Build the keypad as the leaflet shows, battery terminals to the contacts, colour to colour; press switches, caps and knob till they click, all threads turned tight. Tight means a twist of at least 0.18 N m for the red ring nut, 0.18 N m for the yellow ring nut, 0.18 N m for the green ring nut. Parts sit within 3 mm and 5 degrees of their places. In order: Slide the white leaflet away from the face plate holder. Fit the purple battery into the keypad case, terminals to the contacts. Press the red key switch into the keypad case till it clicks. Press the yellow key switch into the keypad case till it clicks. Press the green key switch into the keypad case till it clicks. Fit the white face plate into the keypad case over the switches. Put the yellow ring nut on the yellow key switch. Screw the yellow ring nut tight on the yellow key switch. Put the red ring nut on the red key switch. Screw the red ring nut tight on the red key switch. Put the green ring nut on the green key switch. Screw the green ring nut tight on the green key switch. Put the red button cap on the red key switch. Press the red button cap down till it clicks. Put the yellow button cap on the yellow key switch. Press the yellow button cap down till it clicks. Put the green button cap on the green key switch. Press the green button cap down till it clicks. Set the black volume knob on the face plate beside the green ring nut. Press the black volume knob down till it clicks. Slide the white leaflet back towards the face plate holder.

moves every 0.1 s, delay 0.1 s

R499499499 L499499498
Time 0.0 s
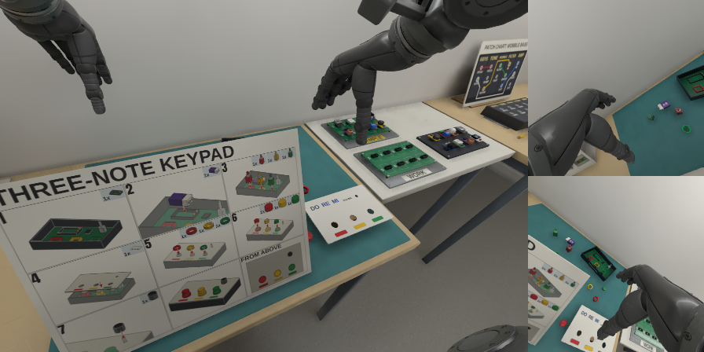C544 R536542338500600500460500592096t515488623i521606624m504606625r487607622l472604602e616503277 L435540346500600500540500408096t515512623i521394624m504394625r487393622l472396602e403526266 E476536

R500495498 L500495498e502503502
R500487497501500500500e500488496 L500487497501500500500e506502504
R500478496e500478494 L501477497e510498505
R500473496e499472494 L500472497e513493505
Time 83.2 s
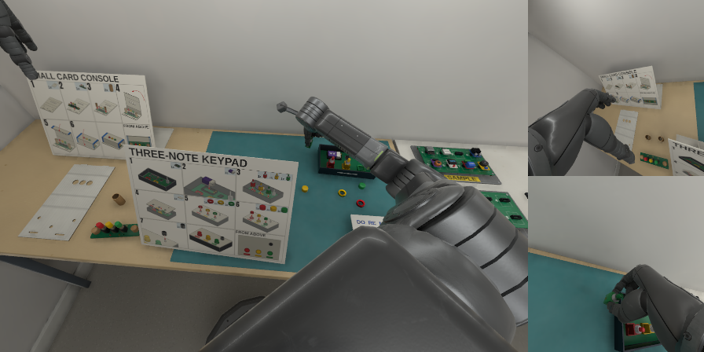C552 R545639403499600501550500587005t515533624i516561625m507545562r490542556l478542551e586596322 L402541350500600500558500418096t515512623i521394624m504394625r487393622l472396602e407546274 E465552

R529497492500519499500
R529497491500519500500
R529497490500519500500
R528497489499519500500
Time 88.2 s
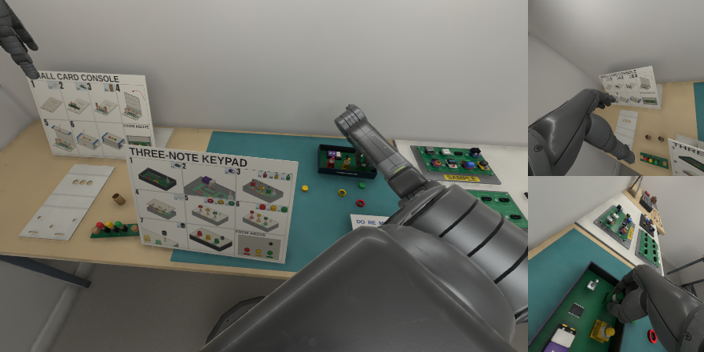C552 R592649383500600501599500486006t515532624i516561625m507545562r490543556l478542551e592601311 L402541351500600500558500418096t515512623i521394624m504394625r487393622l472396602e408546274 E465552

Rt500499500i500501500
R501501501501500500500t500499500i500501500
R500499500t501499500i500502500
R500496499t501499500i500502500
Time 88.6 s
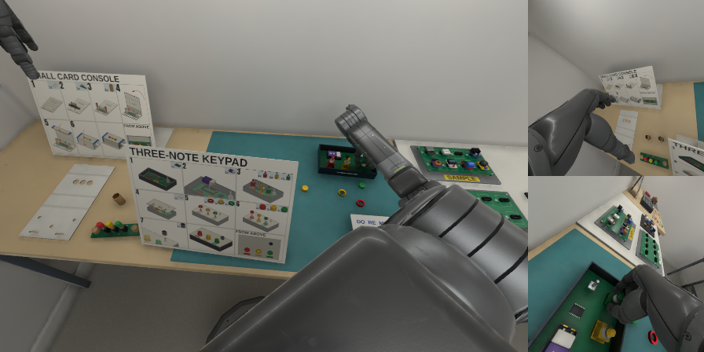C552 R592649384500600501599500486009t514530624i515562625m507545562r490543556l478542551e592601311 L402541351500600500558500418096t515512623i521394624m504394625r487393622l472396602e408546274 E465552

R500487498500500500500t501493500i500507500m500500502r500499502l500499501
R500478497t501487499i500512500m500497504r500500504l501498505
R499472492500495500500t501487500i500512500m500498508r500499504l500499503
R499473485500489500500t500493500m500499507r500497504l501498503
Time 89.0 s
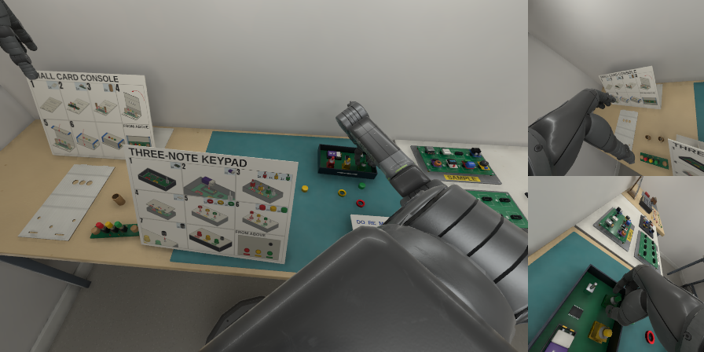C552 R592645383500600501599500486019t515523624i515570625m507544564r490542558l478541553e593600311 L402541350500600500558500418096t515512623i521394624m504394625r487393622l472396602e407546274 E465552

R500481478500484500500m500501506r500498504l501498503
R500491473500482500500m499501504r500499505
R499497471500481500500
R499499470500481499500l500500501
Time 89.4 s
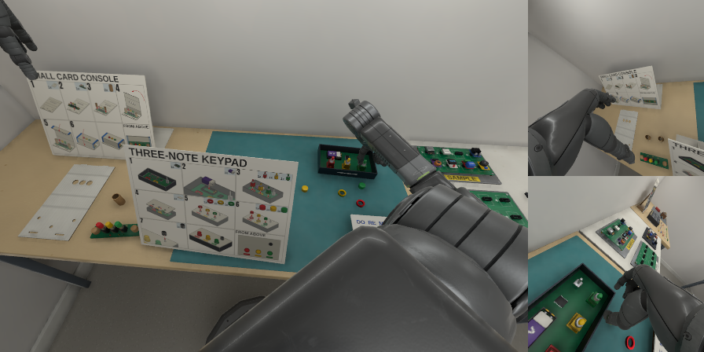C552 R592638375500600502600500507030t515516624i515577625m506543573r490540564l479538557e602597302 L402541350500600500558500418096t515512623i521394624m504394625r487393622l472396602e407546274 E465552

R499500470499481499500m500500501r500500501l500500501e521491464
R499500470499481500500e519490463
R499500471500481500500l500501501e517490461
R499500471500481500500
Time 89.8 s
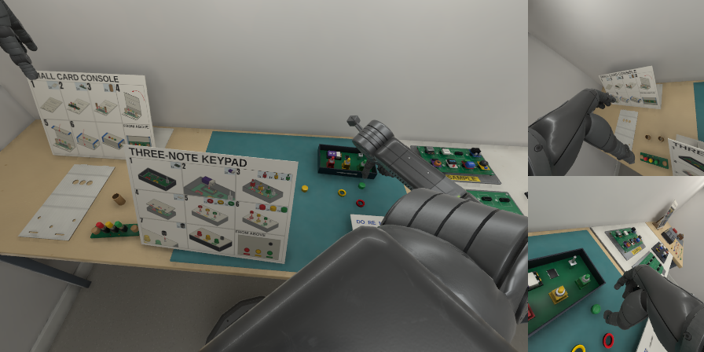C552 R592638365501600501595499531030t515516624i515577625m506544574r490540566l478538558e610594287 L402541350500600500558500418096t515512623i521394624m504394625r487393622l472396602e407546274 E465552

R499500471500481500500
R499500471500481500500
R499500471500481500500e502493453
R499500471500481500500e494501448
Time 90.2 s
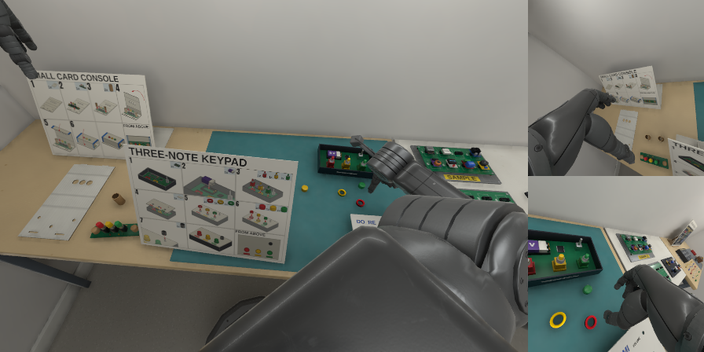C552 R592638351500600501581499559030t515516624i515577625m506544574r490540566l478539559e615589270 L402540350500600500558500418096t515512623i521394624m504394625r487393622l472396602e407546274 E465552

R499500471500481499500e487504446
R499500471500481499500e484502447
R499500471500481500500e482498447
R499501471500481500500e481494450
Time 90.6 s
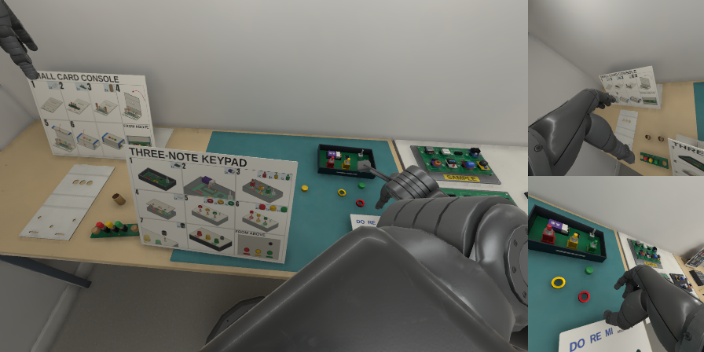C552 R592638341501600501564499577030t515516624i515577625m506544574r490540566l478539559e611589248 L402541351500600500558500418096t515512623i521394624m504394625r487393622l472396602e407546274 E465552

R499501471500481500500e481489453
R499503472500481500500e481486457
R499505473500481500500e482484462
R499508474500481499500e480488467
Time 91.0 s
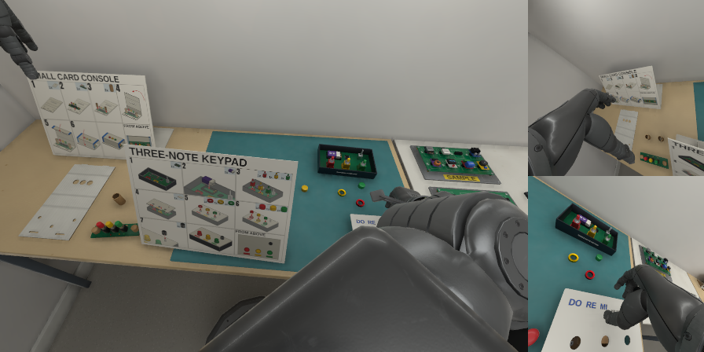C552 R591639328500600501537499593030t515516624i515577625m506544574r490540566l478539559e603585228 L402541351500600500558500418096t515512623i521394624m504394625r487393622l472396602e407546275 E465552

R499510480500484499500e481496475
R499510487500487500500e486500485
R499510492500491500500e491501492
R499507496500494500500e496501497
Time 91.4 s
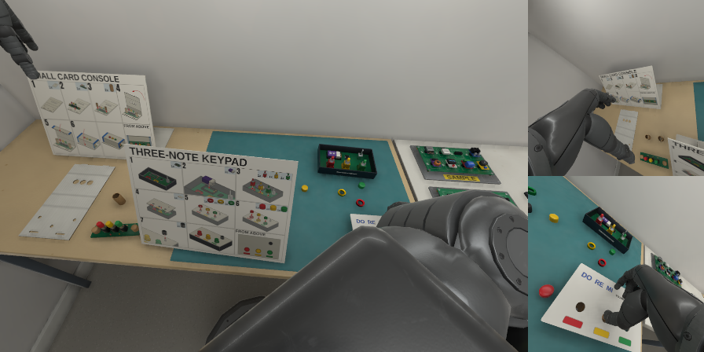C552 R592643319500600502514498599030t515516624i515577625m506544574r490540566l478539559e596583217 L402540351500600500558500418096t515512623i521394624m504394625r487393622l472396602e408546275 E465552

R498504499
hold
hold
hold
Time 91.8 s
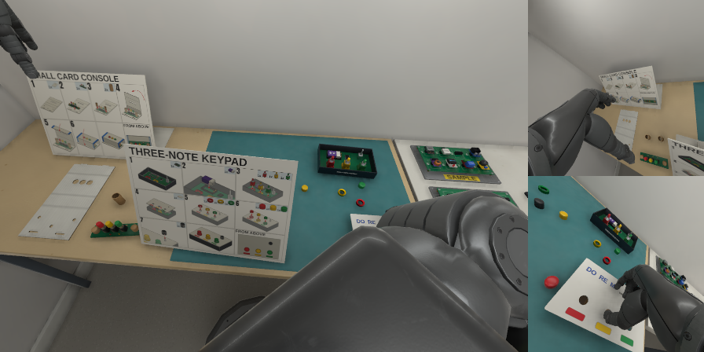C552 R591645318500600502509498600030t515516624i515577625m506544574r490540566l478539559e595583216 L402540351499600500558500418096t515512623i521394624m504394625r487393622l472396602e407546275 E465552

hold
hold
R498499502
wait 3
Rt500499501i500503500m500500501
Rt500487501i500517498m500504512r500499505l501500502
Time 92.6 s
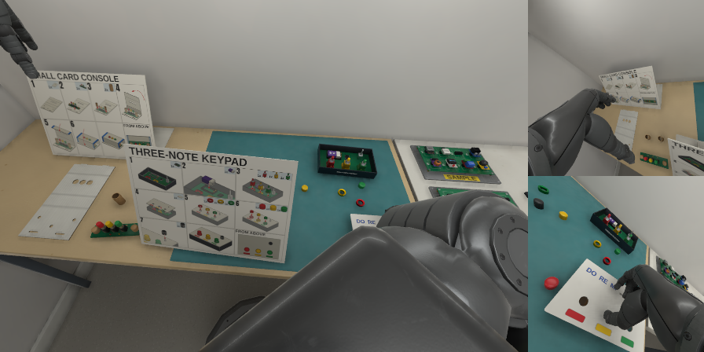C552 R591645318500600502509498600030t515516624i515577625m506544574r490540566l478539559e595583217 L402540351499600500558500418096t515512623i521394624m504394625r487393622l472396602e408546275 E465552

Rt499469496i502531494m498525533r498509529l501500517
Rt500457487i505544484m498565537r495545548l497519540
Rt499462482i505532486m499578520r493580535l492561538
Rt500477485i504521488m500557501r498578509l490581509
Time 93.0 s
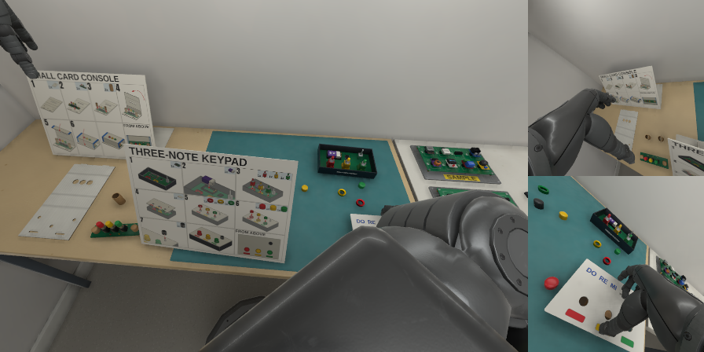C552 R591645318500600502509498600087t515487622i517609619m504569609r488550598l479540580e595583217 L402540351499600500558500418096t515512623i521394624m504394625r487393622l472396602e408546275 E465552

Rm500525494r503548490l493562487
Rm500510495r504519490l499527483
Rt501499499l501508491
R498502499t501504504i500495504m500497503r501497504l502499501
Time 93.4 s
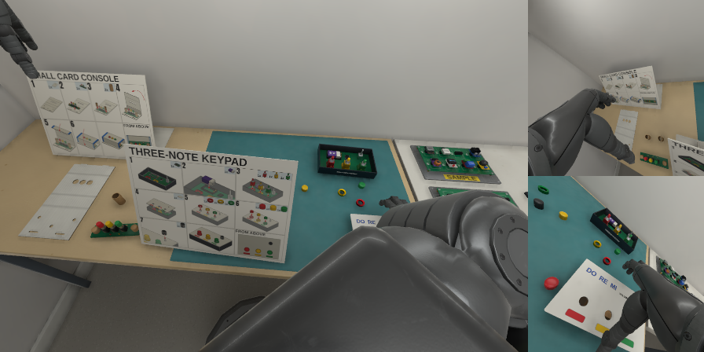C552 R591645318500600502509498600096t515464607i521629607m504627610r487628606l469620589e595583217 L402540351499600500558500418096t515512623i521394624m504394625r487393622l472396602e407546275 E465552

R498507497m500496504r500496504
R499511497t500505504i500495504m500496504r500495504l501498502
R499512498t500505503i500496503m500497503r500496503
R499510499t500502501i500499500m500499500
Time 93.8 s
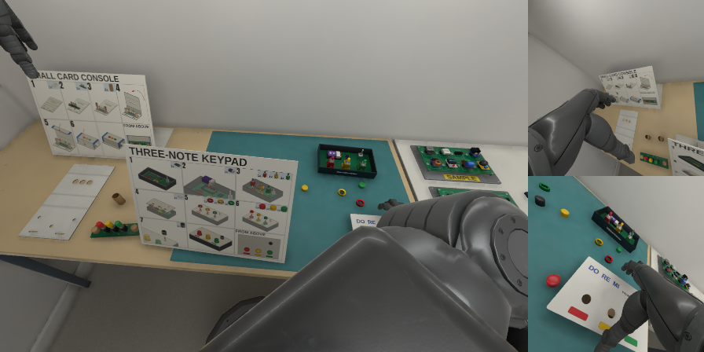C552 R591648318500600502509498600096t515468611i521625611m504625612r488626609l471619590e594584216 L402540351499600500558500418096t515512623i521394624m504394625r487393622l472396602e408546275 E465552

R499506500t500508505i500496502m500497501
R499503500t500501501i500499501m500499501
Rt500505503i500497502m500498502
Rt500496498i500502500m500500501
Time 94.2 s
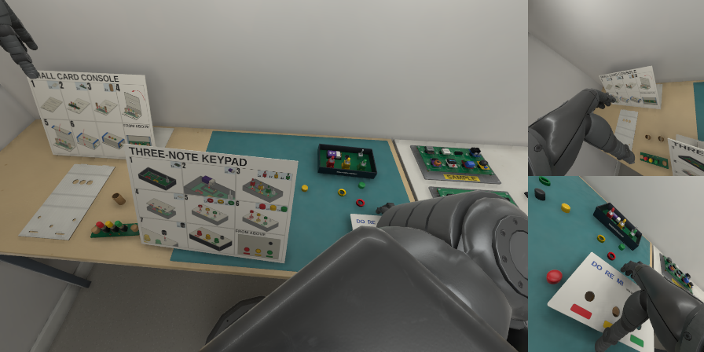C552 R591652317500600502509498600096t516474615i521621613m504622614r488623611l472618592e593586217 L402540351499600500558500418096t515512623i521394624m504394625r487393622l472396602e408546275 E465552

Rt500502501i500499500m500499500
Rt500512505i500494503m500496501
Rt500503502i500496503m500496503r500495504l500495505
Ri500493506
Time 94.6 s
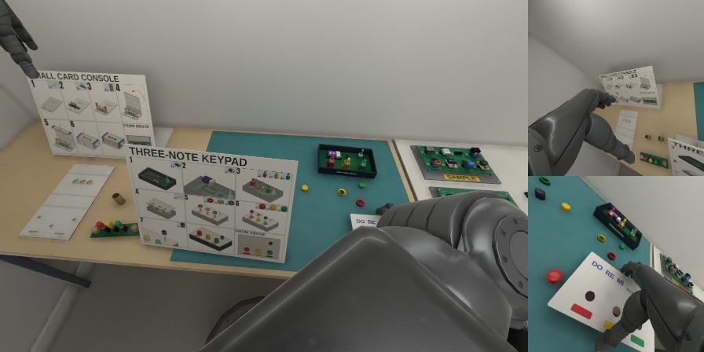C552 R591652317500600502509498600096t516474615i521621614m504622615r488623611l472618592e593586217 L402540351499600500558500418096t515512623i521394624m504394625r487393622l472396602e408546275 E465552

Rt500493496i500505497m500498503r500495504l500495505
Ri500505496m500496503r500494503
Rm500496503
Rt499501501i500496503m500501499
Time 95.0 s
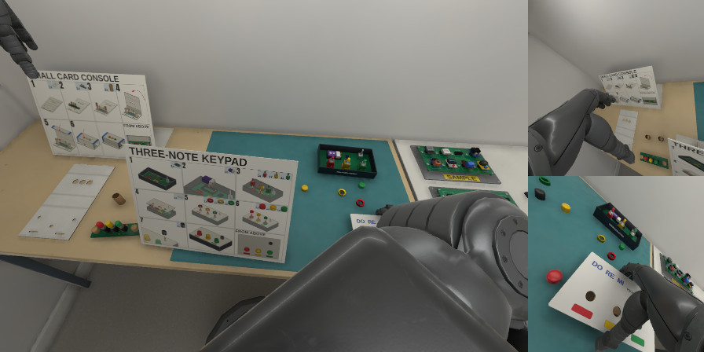C552 R591652317500600502509498600096t516476615i521620615m504617619r488617616l472611598e593586217 L402540351499600500558500418096t515512623i521394624m504394625r487393622l472396602e408546275 E465552

Rt499504503i500492505m500501499
Rt500507504i500491505m500500499
Rt500507503i500494503m500498501
Rt500506502m500498501r500497502l500497502
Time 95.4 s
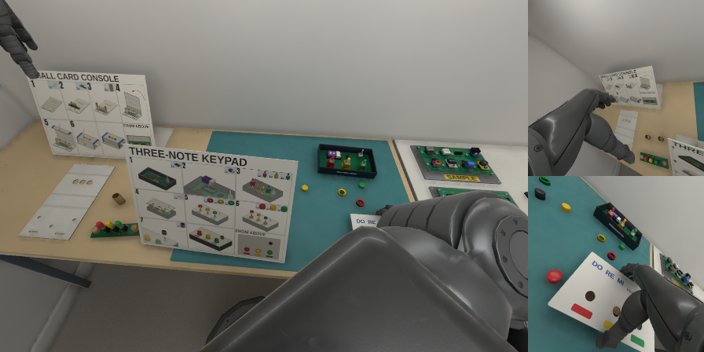C552 R591652317500600502509498600096t515479618i521615618m504616619r488614617l472611598e593586217 L402540351499600500558500418096t515512623i521394624m504394625r487393622l472396602e408546275 E465552

Ri500496502m500498501r500496503
Rt500505502m500498501r500499500
Ri500495502r500498501l500499501
Rl500499501
Rt499506502i500494503m500499501r500499500l500498501
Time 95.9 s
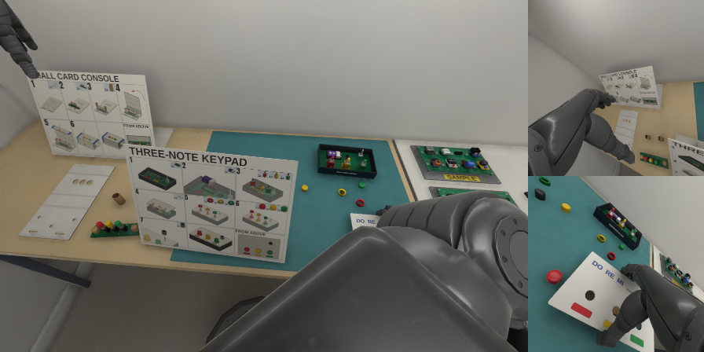C552 R591651317500600502509498600096t515481619i521614619m504613621r488613618l472608599e593586217 L402540351499600500558500418096t515512623i521394624m504394625r487393622l472396602e408546275 E465552

R499498500t499505502r500498501
R499495500499500500500
R499490503r500498501
R498485509
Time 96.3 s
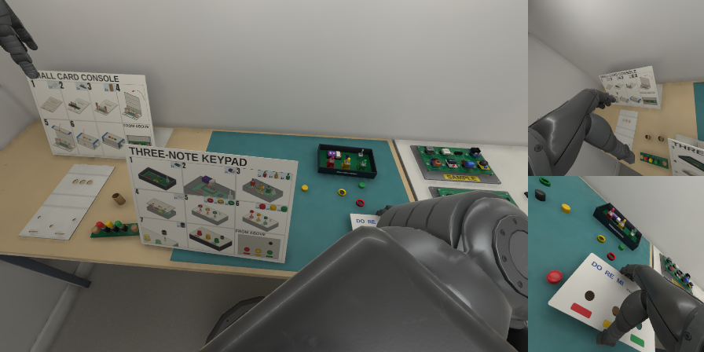C552 R591650317500600501509499600096t515481619i521614619m504613621r488613618l472606601e593586217 L402540351499600500558500418096t515512623i521394624m504394625r487393622l472396602e408546275 E465552

R495483521
R491484537500501500500t500504501i500496502r500498501
R490486548t500503501e509536546
R490488552500501499500t499502501e503540552
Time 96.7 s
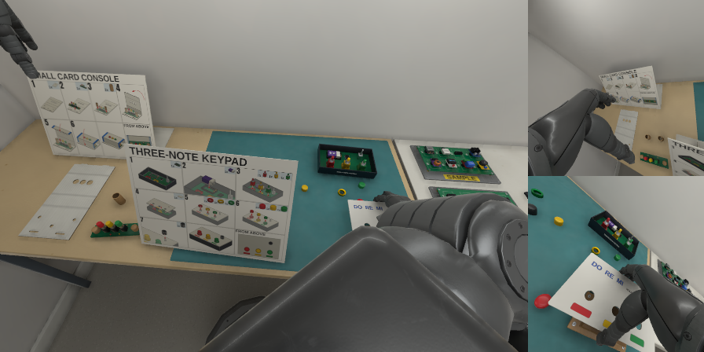C552 R589645326500600501509499600096t515482619i521615619m504613621r488613618l472606601e597590225 L402540351499600500558500418096t515512623i521394624m504394625r487393622l472396602e408546275 E465552

R489488552500501499500t499501500i500496502m500500499r500497501e504533556
R489488552t499501500i500497501m500501500r500498501
R489489550500501500500t499500500
R489489551501502500500t499501500
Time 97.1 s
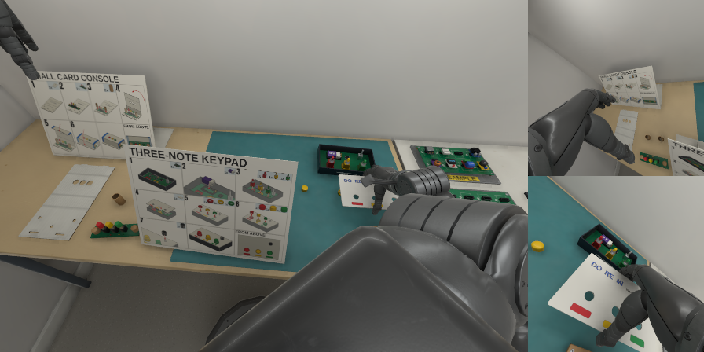C552 R585640351500600500511500599096t515480619i521614619m504613621r488613619l472606601e600603247 L402541351500600500558500418096t515512623i521394624m504394625r487393622l472396602e407546274 E465552

R489489551t499504501i500496502m500499500r500498501
R489489551500501500500t499504501
R489490550500501500500t500506502i500494503m500497501r500497501l500499501
R490493550
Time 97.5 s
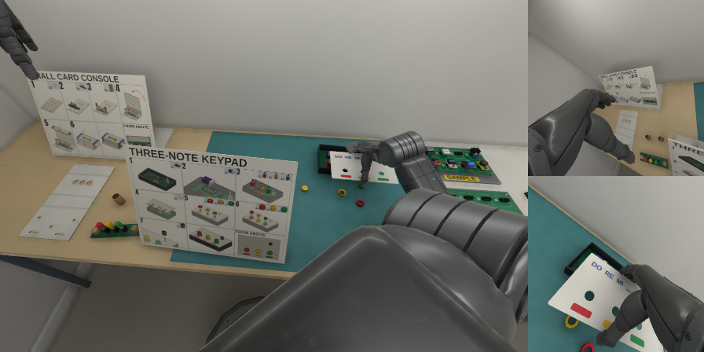C552 R580637372500600500513500599096t515481619i521614619m504613621r488613619l472606601e601607272 L402541351500600500558500418096t515512623i521394624m504394625r487393622l472396602e407546274 E465552

R491500544501501499500
R493508534t499503501i500495502m500499500
R495514519501501500500t498502500i500496501r501498501
R498514508t498501500
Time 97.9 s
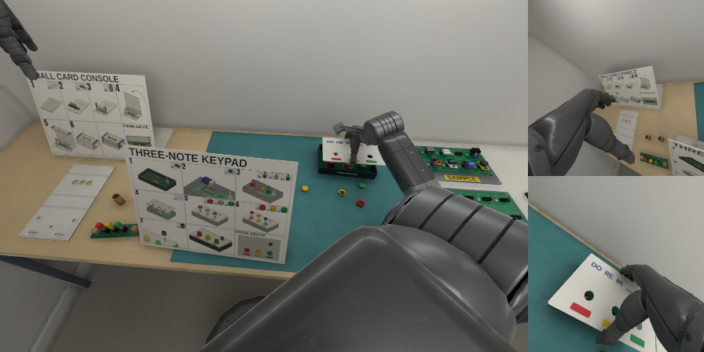C552 R577638389501600500514500599096t516481619i521614620m504612622r488613619l472605601e598606291 L402541350500600500558500418096t515512623i521394624m504394625r487393622l472396602e407546274 E465552

R499510501t498500500i500497501m500500501
Rt499503501i500496502r500497501
Rt499507502i499494502m500498500
Rt500506502i499495502m500498500
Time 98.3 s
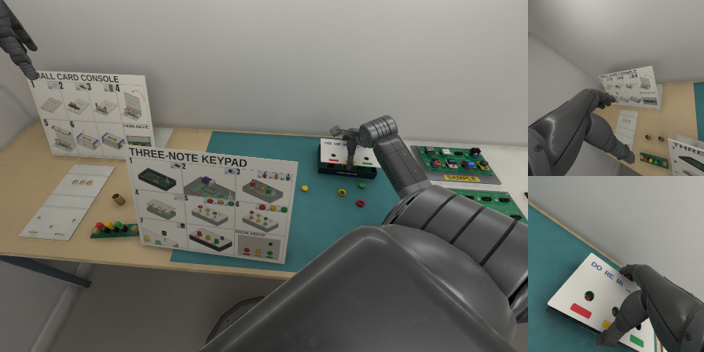C552 R577642391500600501515499599096t515481619i521614620m504613622r488613619l472605601e597607292 L402541350500600500558500418096t515512623i521394624m504394625r487393622l472396602e407546274 E465552

Rt499504501i500496502m500499500
Rt499502500
Rt498501500i500496502r500498501
R500498498m500499500
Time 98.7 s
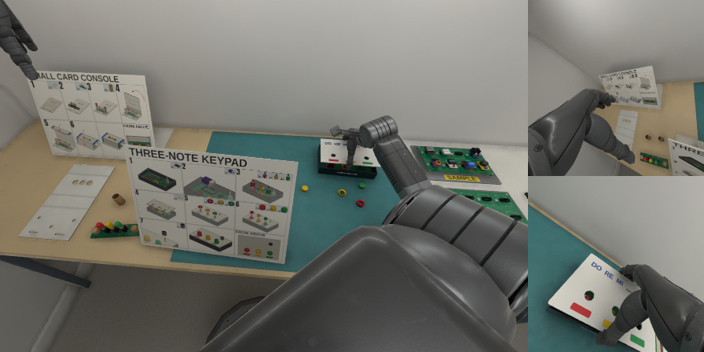C552 R577642391501600501515499599096t515481619i521614620m504612622r488613619l472605601e597607292 L402541350500600500558500418096t515512623i521394624m504394625r487393622l472396602e407546274 E465552

R501498498t499501500i500497501
Rr500497501
hold
Rt499504502i500496502
